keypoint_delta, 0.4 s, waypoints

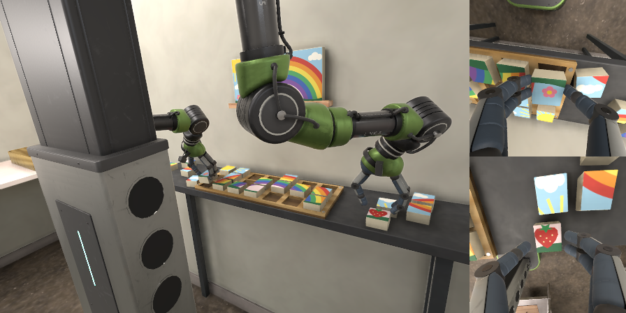R 340 348 610, 6 99 9, 82 0 -58, 52, tips 0 -35 145, 12 34 147, -12 34 146. L -146 347 939, 24 96 15, -81 11 58, 45, tips 0 31 145, 12 -31 147, -12 -31 146. Base. Camera 408, -3 29 96, 100 10 0

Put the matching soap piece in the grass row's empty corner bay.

R500512500496500503505499497t500497500i500503500m500503500 L497509501514499491491501508t500487497i500512498m500511498 B500500500
